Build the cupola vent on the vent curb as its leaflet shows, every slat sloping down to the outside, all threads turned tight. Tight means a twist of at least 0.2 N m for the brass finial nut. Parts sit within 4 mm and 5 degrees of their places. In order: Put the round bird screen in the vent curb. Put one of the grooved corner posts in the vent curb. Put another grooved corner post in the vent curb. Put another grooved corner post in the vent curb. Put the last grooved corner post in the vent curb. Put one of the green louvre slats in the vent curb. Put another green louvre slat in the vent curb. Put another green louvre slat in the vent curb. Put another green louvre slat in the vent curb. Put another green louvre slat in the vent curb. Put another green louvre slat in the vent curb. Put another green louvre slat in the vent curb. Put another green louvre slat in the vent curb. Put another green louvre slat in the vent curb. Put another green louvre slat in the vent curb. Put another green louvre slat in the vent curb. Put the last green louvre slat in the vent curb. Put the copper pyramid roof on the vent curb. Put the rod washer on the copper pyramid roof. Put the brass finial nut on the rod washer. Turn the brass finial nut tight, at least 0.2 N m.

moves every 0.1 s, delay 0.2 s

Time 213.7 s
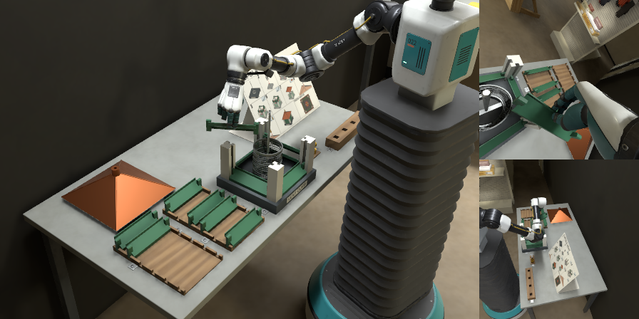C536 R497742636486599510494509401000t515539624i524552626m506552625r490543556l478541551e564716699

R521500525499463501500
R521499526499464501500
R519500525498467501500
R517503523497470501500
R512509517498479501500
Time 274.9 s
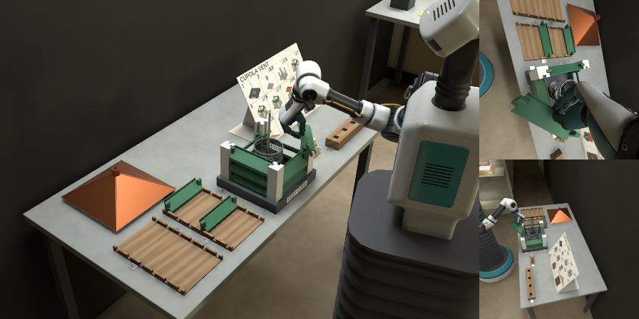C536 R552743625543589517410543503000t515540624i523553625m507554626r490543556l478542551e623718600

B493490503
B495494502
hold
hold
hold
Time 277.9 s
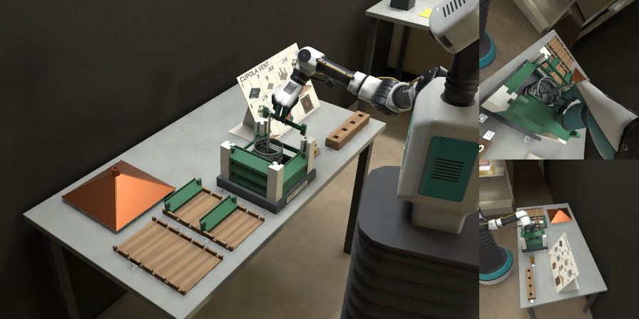C536 R540749658484597519437505423000t514540624i523553626m506553625r490543556l478542551e617704614

hold
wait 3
R502498498
hold
hold
hold
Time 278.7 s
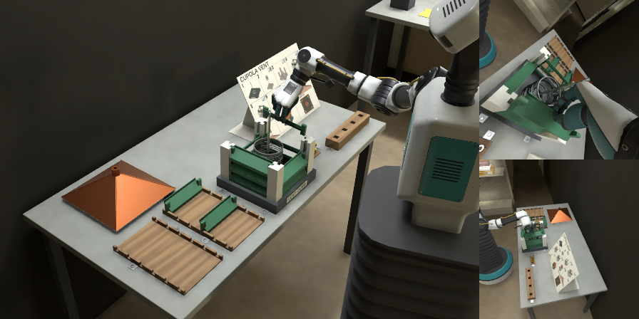C536 R540750658484597519437505423000t514540624i523553626m506553625r490543556l478542551e617704614

R502499499498501501500
R503500499497501502500
R503504499
R502506498
R502506497
R503503496500500500500
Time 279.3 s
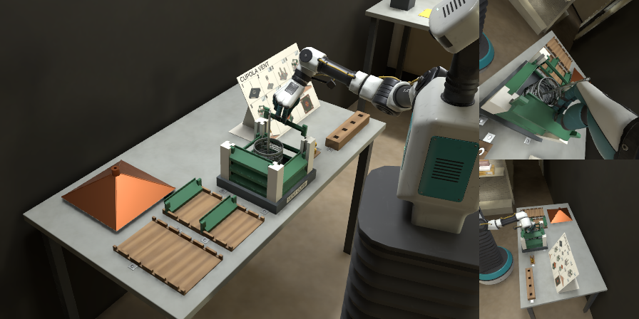C536 R541751659482597516436501423000t514540624i523553626m506553625r490543556l478542551e618704614

R503502497499500499500
R501502499498500497500
R499502500497500496500
R497502500498500496500
R498502500499500498500
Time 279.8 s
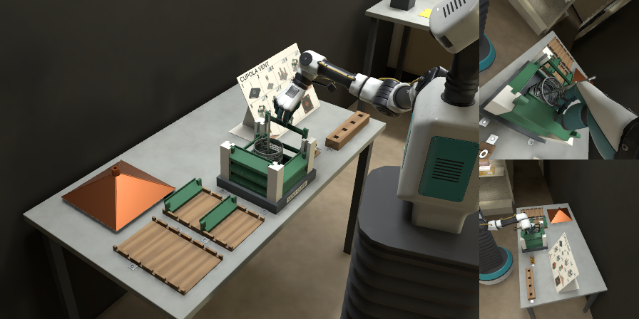C536 R541754658485598514436501423000t514540624i523553626m506553625r490543556l478542551e614704613

R499500499499500499500
hold
hold
R501498499
hold
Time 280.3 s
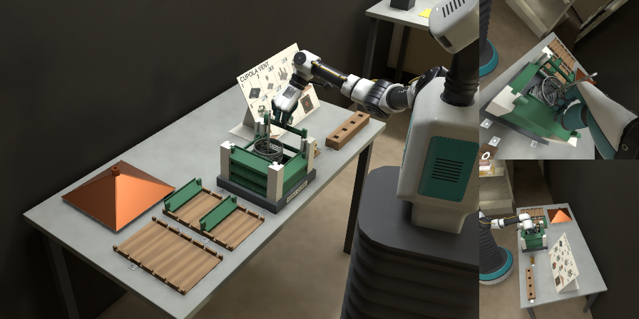C536 R540755658487599512436501423000t514540624i523553626m506553625r490543556l478542551e611704613

hold
R500503499500500499500
R500509499
R500515498
R501517498
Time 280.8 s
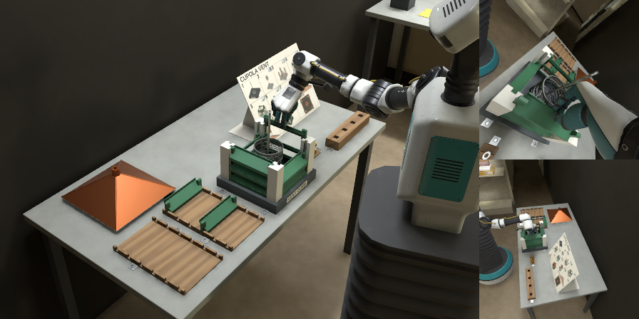C536 R540757659488599512436501423000t514540624i523553626m506553625r490543556l478542551e609704613

R501513498
R501506499500501500500
R501502498
R501500498
R501499498
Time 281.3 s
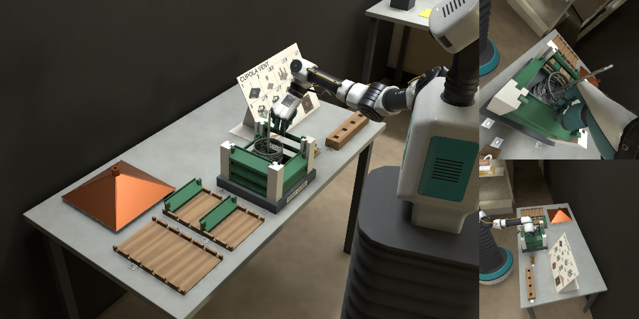C536 R540764659488599511436501423000t514540624i523553626m506554625r490543556l478542551e606706611

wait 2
Rt501508497i500496498m500497499
R502497499t500503499i500499499m500499499
R502496500t500499500i500501500m500501500
R502493500t500497500i500503500m500503500
R498486499500502500500t500495500i500505500m500505500
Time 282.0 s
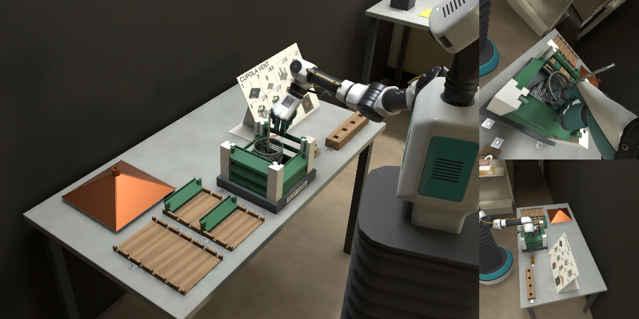C536 R540764659489599511436501423000t514539624i524553625m506554625r490543556l478542551e606706611

R492480498499506499500t500493500i500508500m500507500r500498503l500498504
R478482495497513498500t500495500i500506500m500505500r500498506l500499503
R463488491496520497500r500499504l501498506
R449494484495525495500r500500503
R442498479495528495500t501500500r500500502l500500503
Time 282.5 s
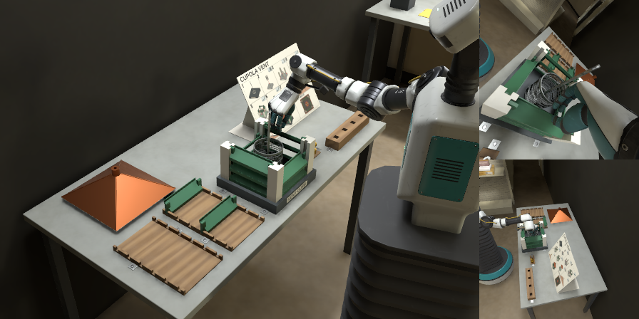C536 R534758658492599510426501432014t514532624i524561625m506561625r490541560l478540554e602705610

R442499472496528495500l500500502
R446498465497526495500r500500502l500500502
R453497458498524495500r500500502l501499502
R458499452498523496500r500500502
R464505448498524497500r500500502
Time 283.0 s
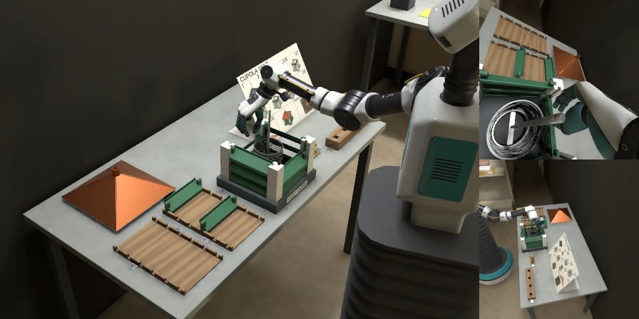C536 R507758645505600502404505473015t515532624i524562625m506562625r490541563l478539558e583709596

R468511446498525498500
R475519445498525500500r500499501
R480525445497526502500
R485530446497526504500
R488531447497526506500
